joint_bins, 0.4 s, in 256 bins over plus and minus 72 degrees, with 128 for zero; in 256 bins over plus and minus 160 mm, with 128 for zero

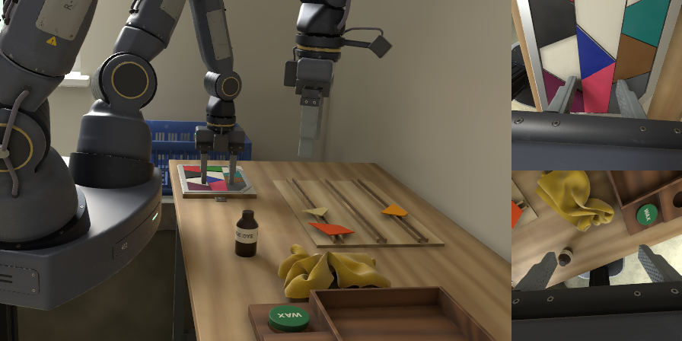R joints -27 32 6 88 -21 73 41, 445 -27 1046, 0 0 -100, 0 -100 0, 110. L joints 32 16 -25 133 -16 16 68, 209 417 827, 0 0 -100, 95 30 0, 53. Torso joints 512. Base. Camera 500 -892 1244, -15 95 -28, 98 17 7

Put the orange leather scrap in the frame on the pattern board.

128 128 128 128 128 128 128 255 112 123 130 127 116 138 134 158 128 128 128 128
